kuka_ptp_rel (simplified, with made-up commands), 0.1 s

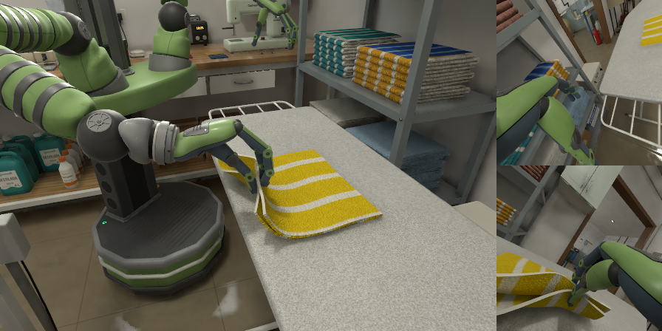R joints 62 60 53 80 -135 -26 56, 793 -433 953, 57 35 -74, 63 38 67, 8, tips 15 17 147, 23 40 143, 6 41 144. L joints -73 13 -67 133 -58 13 58, 515 197 1054, 0 0 -100, -100 0 0, 118, tips 15 27 141, 23 -110 144, 6 -110 144. Torso joints 492. Camera 996 -828 1236, -43 75 -51, 87 48 -3

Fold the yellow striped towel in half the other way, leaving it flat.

R: PTP_REL {A1 -0.72, A2 -0.85, A3 -0.70, A4 0.02, A5 0.03, A6 0.25, A7 1.10}
R: GRIP(0.0)
